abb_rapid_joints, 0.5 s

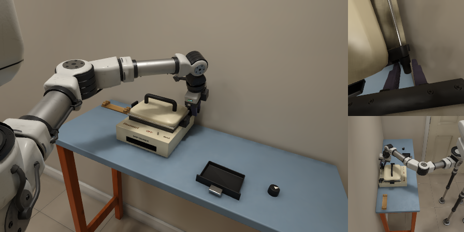R joints -31 100 89 75 97 78 43, 926 -77 86, 37 0 -93, 93 1 37, 26. Torso joints 585. Base. Camera 177 -292 471, 81 34 -48, 42 -90 8
MoveAbsJ [-30.9,99.5,88.8,75.3,96.6,77.9,43.5], vmax, fine, tool0;
g_MoveTo 26.5;
Set_torso [584.9];
Set_base [0.0,0.0,0.0];

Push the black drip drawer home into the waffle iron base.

MoveAbsJ [-32.0,103.0,85.9,76.6,93.4,81.1,46.4], vmax, fine, tool0;
g_MoveTo 53.5;
